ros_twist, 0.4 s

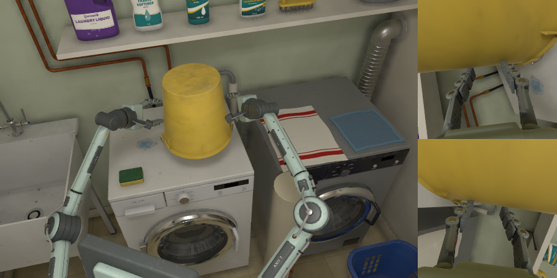R 758 -392 1137, 83 25 -51, 52 2 85, 60. L 803 -128 1134, 63 -62 -46, -46 18 -87, 60. Camera -186 -160 1887, 72 -11 -68, -20 -98 -5

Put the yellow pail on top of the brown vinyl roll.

right_twist: {linear: {x: -0.096, y: -0.183, z: 0.004}, angular: {x: 0.00, y: 0.00, z: 0.06}}
right_gripper: {position: 0.060}
left_twist: {linear: {x: -0.103, y: -0.180, z: 0.002}, angular: {x: -0.11, y: 0.04, z: -0.17}}
left_gripper: {position: 0.059}
